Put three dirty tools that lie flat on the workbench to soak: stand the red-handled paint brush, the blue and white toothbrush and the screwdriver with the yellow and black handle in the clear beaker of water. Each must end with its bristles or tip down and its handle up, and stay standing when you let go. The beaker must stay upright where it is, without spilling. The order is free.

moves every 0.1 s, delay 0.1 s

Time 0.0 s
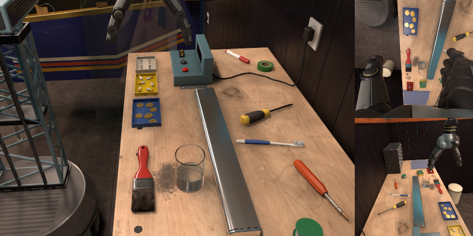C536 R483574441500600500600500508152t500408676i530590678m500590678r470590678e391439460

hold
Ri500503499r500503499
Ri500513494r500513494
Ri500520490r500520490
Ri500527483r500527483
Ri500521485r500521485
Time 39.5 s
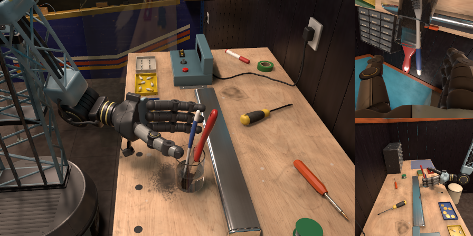C536 R503618398594507468530523593152t500410676i530588679m500587679r470588678e402504401

R474479518t500510500i500490500m500490500r500490500
R481471521500499503500t500510500i500490500m500490500r500490500e484467502
R498466523500499508500t500508500i500490500m500490500r500490500e487455512
R511463522500499511500t500507499i500490499m500490499r500490499e493445526
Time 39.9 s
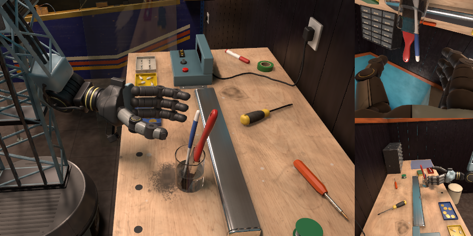C536 R495610404594510468529524593131t500421676i530576679m500575679r470576678e398496401

R519467519498498515500t500506499i500490499m500490499r500489499e497441536
R523474513495497519500t500507500i500489500m500490500r500489500e498442543
R524479508494497521500t500508500i500489500m500489500r500489500e499447547
R525483506494495523500t500509500i500489500m500489500r500489500e500453548
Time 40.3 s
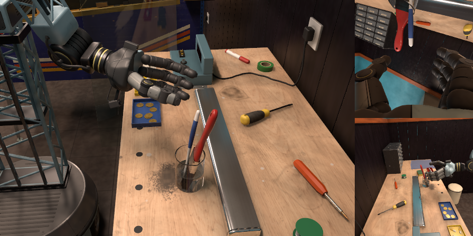C536 R503596412590531470519534592108t500429676i530562678m500561678r470562678e396467420

R525487506494494524500t500509500i500489500m500488500r500489500e502460548
R522493505494494523500t500510499i500489500m500489500r500489500e506471544
R519499506495494522500t500510499i500489500m500489500r500489500
R518503506496493521500t500510500i500489500m500489500r500488500
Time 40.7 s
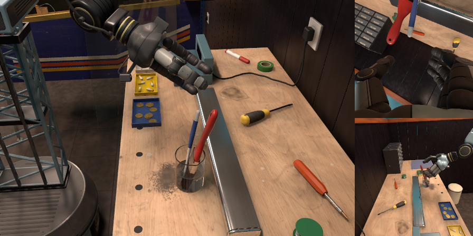C536 R513592415578557473498545589083t500440676i530548678m500546678r470548678e399455439

R517506508497493519500t500510500i500489500m500495500r500489500
R515510510498493518500t500511500i500495500m500495500r500495500
R515513512498493517500t500511500i500496500m500496500r500496500
R518516516499494517500t500512500
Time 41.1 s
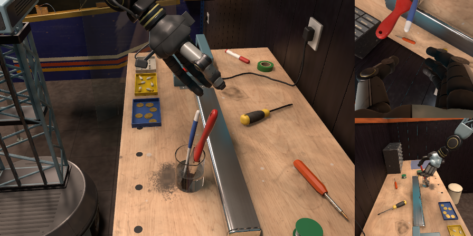C536 R519595418565573478478545586066t500450676i530538678m500539678r470537678e406454450

R520520519501495517500t500501500i500498500m500499500
R522521521501496516500t500500501i500499500r500500501e532524531
R525525524502498516500t500502500m500499500r500500501e535533527
R529529529504500517500t500505500r500499500e538543526
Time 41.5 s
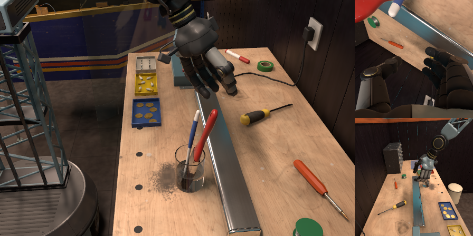C536 R528603426547587484460537584056t500457676i530536678m500536678r470536678e419462465

R533531534505500516500t500505500r500499500e537549518
R532529532505501514500t500502500i500498500m500498500r500498500e532551508
R529527527504501513500t500501500i500499500m500499500r500500499
R527525526503500510500t500502500m500501500
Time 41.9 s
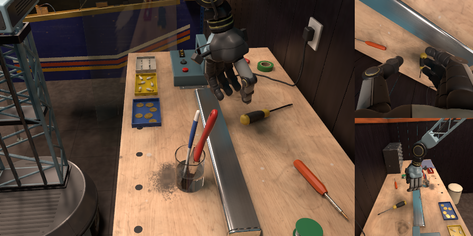C536 R541615440525596491453520586051t500461676i530536678m500535678r470535678e434482473

R527524526503500508500i500501500m500501500r500501500
R525523523503500507500
R523523520502500506500
R520523517501500504500
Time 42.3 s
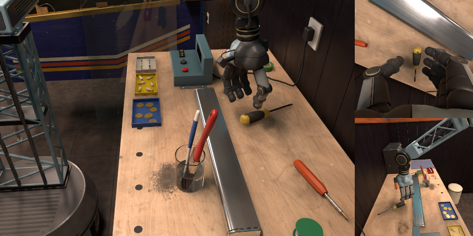C536 R553626451510599495451509586050t500462676i530535678m500535678r470536678e444506475

R514520512501501502500
R508515506
R503508502
hold
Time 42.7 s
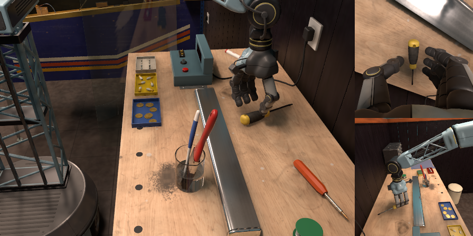C536 R559635457505600497451505587050t500462676i530536678m500535678r470536678e449527477

hold
hold
R503505499500498500500
R506511500
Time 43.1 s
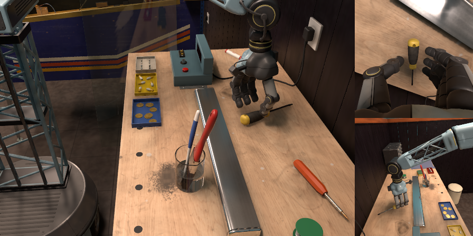C536 R559636457506600497451506587050t500462676i530536678m500535678r470536678e448526477

R505516500501498500500
R502515500
R500512500
R500508500
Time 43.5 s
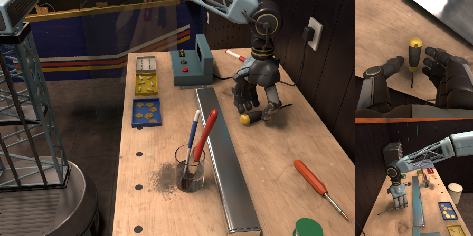C536 R561642457506600498448505585050t500462676i530536678m500535678r470536678e449537476

hold
hold
hold
hold
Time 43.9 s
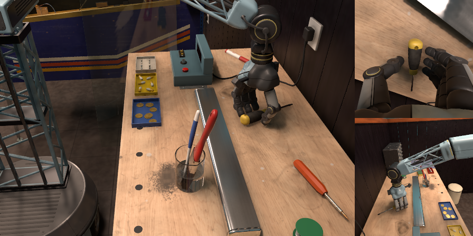C536 R561644457506600498448505585050t500462676i530536678m500535678r470536678e449538476

Rt500502500i500498500m500498500r500498500
Rt500505500i500495500m500495500r500495500
Rt500505500r500495500
Rt500505500i500495500m500495500r500495500
Rt500505500i500495500m500495500r500495500
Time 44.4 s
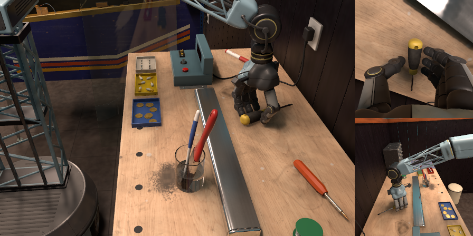C536 R561644457506600498448505585040t500467676i530531678m500531678r470531678e449538476

Rt500505500i500495500m500495500r500495500
Rt500505500i500495500m500495500r500495500
Rt500505500i500495500m500495500r500495500
Rt500505500i500495500m500495500r500495500
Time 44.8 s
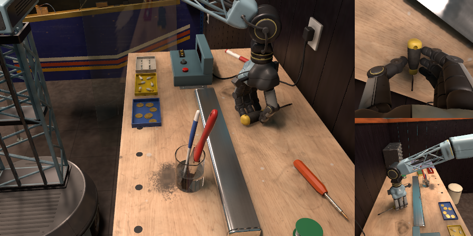C536 R561644457506600498448505585029t500472676i530525678m500525678r470525678e449538476

Rt500501500i500495500m500500499r500495500
Ri500501500m500501500r500495500
Rt500504499i500499500m500498500r500499500
Rt500510497i500496499m500495499r500498499
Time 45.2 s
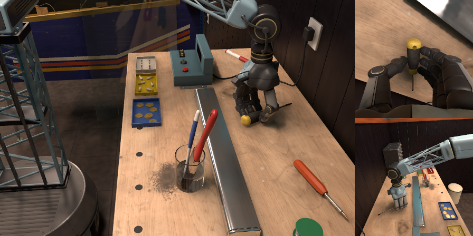C536 R561644457506600498448505585029t500472676i530524679m500525678r470521679e449538476

Rt500514495i500492498m500492498r500495498
Rt500515494i500491497m500492497r500493497
Rt500514495
Rm500492498
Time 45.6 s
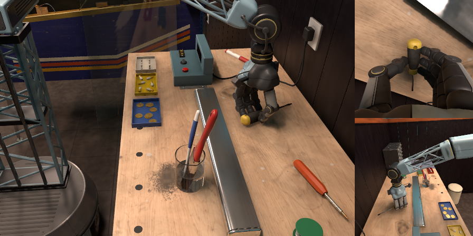C536 R561644457506600498448505585026t500474676i530523678m500524678r470521678e449538476

hold
hold
R499493500
R497485499500501500500
R492474494500504500500
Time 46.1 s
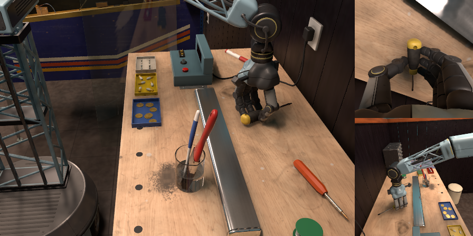C536 R561641457506600498449505586026t500474676i530523678m500524678r470521678e449534476

R487465489500508500500
R481459483501516500500
R477459480502524500500e488444499
R477463478502528500500
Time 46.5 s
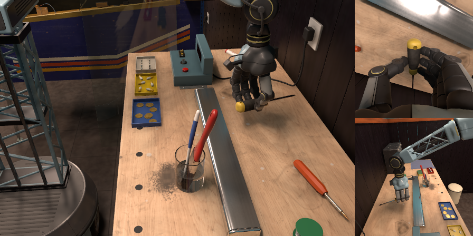C536 R555627452506600498465504594026t500474676i530523678m500524678r470521678e447517475

R478467480501529500500
R478470479501529500500
R478470478502528500500
R476470477502528499500
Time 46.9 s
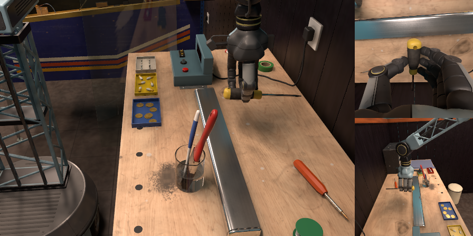C536 R545613442506600497508502600026t500474676i530523678m500524678r470521678e442498475

R476471476502528497500
R475471476503528495500e481462499
R474472475505527494500e479462497
R474473474506526492500
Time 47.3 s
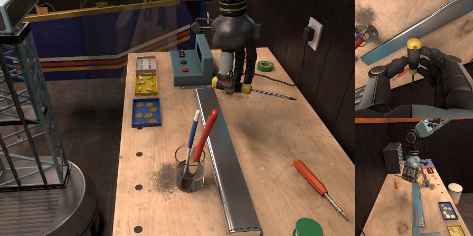C536 R533600431513599499553494585026t500474676i530523678m500524678r470521678e432478473

R474474474506525490500
R474475475508525489500
R474476476509524488500
R475478476510523488500
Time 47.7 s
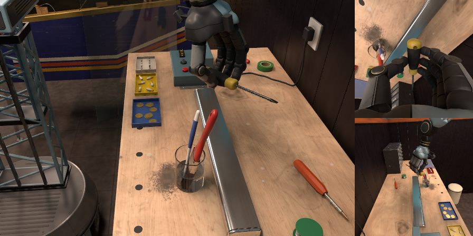C536 R524590421527596502576477561026t500474676i530523678m500524678r470521678e422465468

R476480477511523488500e467473478
R477481477513522488500e467477475
R477482477514522489500
R478483478515521489500
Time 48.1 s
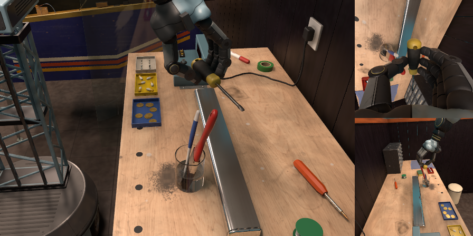C536 R513581409548588506585452522026t500474676i530523678m500524678r470521678e404450456

R478485479516520489500
R479487480517520489500
R481488481519519489500e469493469
R483490482520518489500e473497470
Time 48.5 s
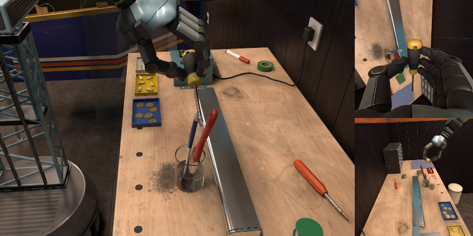C536 R505576402562578509579440487026t500474676i530523678m500524678r470521678e393446445

R484492483520518489500e475500471
R485494485521517490500e478503473
R487496486522516490500e482506475
R489498488523514490500
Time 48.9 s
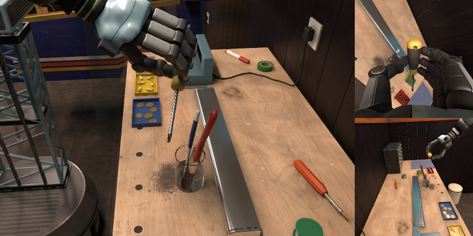C536 R499572395576564513560439449026t500474676i530523678m500524678r470521678e382445434

R491500489523513490500
R492502490524513491500
R494502492525512491500
R496504494525510490500
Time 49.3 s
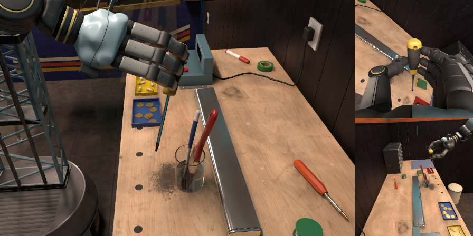C536 R495572390588545516536459417026t500474676i530523678m500524678r470521678e375452420

R497507495525509489500
R499509496524507489500
R502510497523506489500
R505511498520504489500
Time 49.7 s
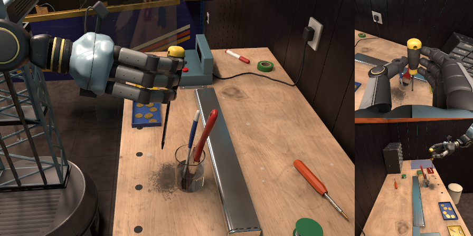C536 R495575387595524518521487403026t500474676i530523678m500524678r470521678e373463407

R507512499516502490500e505533475
R509512500510501493500
R511511502506500496500
R507507502
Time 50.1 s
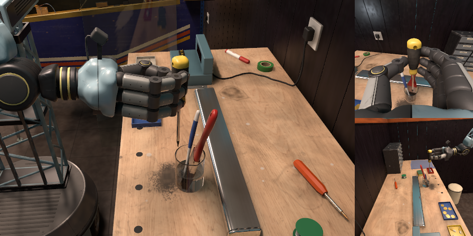C536 R499580387597512519519501402026t500474676i530523678m500524678r470521678e375473400

R502502500500500499500
hold
R499499501500501500500
hold
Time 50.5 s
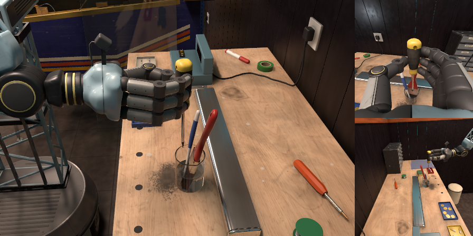C536 R500581387598510519519502402026t500474676i530523678m500524678r470521678e376476398

hold
R500506498
R500512496
R500518495500500499500
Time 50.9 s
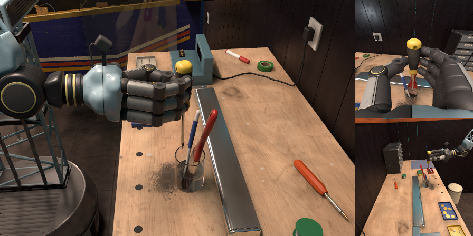C536 R500583387598510518518502402026t500474676i530523678m500524678r470521678e376477398

R500521495t500513496i500491497m500491497r500494498
R501525497501500501500
R504526498501500503500
R506525498502500505500
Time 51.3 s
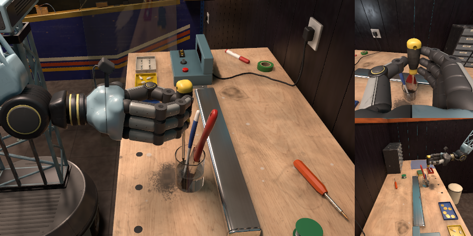C536 R501593385598511519519503402026t500474676i530523678m500524678r470521678e378485394

R507525496503500506500
R507523495502500506500
R507522496502500506500
R505518498501501505500
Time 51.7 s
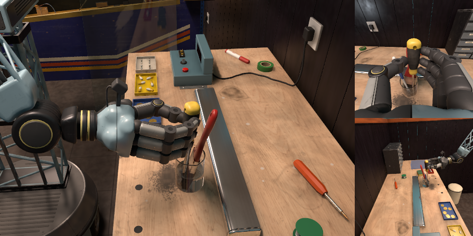C536 R504605383596519520519509402026t500474676i530523678m500523678r470521678e383493392

R503515499501501504500e508506502
R501510499e506505502
R500507500
R500504500
